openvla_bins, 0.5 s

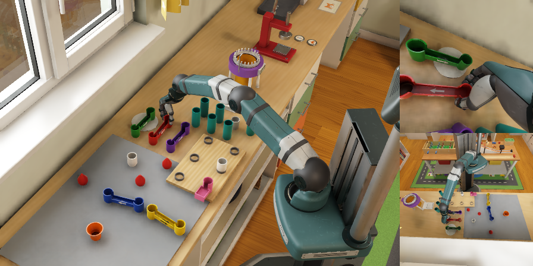R -137 -58 2249, 2 87 50, -52 -42 74, 35, tips 15 19 124, 21 70 125, 4 70 125. Base. Camera 1573, 5 -72 -70

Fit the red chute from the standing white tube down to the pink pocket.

128 128 128 128 128 128 44 129 142 124 127 120 126 128 126 127 128 128 128
